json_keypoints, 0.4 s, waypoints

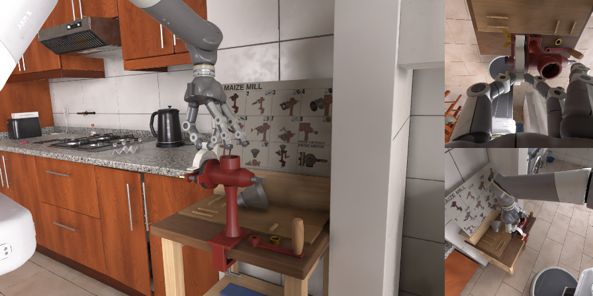R 607 -30 257, -14 -8 -99, 15 -99 6, 12, tips 0 -17 175, 30 108 170, 0 18 177, -30 95 176. Base. Camera 10 -628 389, 73 66 -18, 66 -75 -4
{"arm": {"points": [623.0, -20.9, 375.6, 604.4, -14.3, 256.2, 609.0, -45.6, 257.9], "thumb": [0.0, -16.8, 174.9], "index": [30.3, 107.8, 170.4], "middle": [0.0, 18.2, 177.3], "ring": [-30.3, 95.5, 175.8]}, "base": [0.0, 0.0, 0.000]}

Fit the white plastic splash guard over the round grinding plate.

{"arm": {"points": [622.5, -17.1, 358.5, 605.1, -18.9, 239.4, 608.2, -38.7, 240.9], "thumb": [0.0, 11.5, 160.3], "index": [30.3, 108.1, 170.6], "middle": [0.0, -26.0, 151.4], "ring": [-30.3, 95.4, 175.9]}}
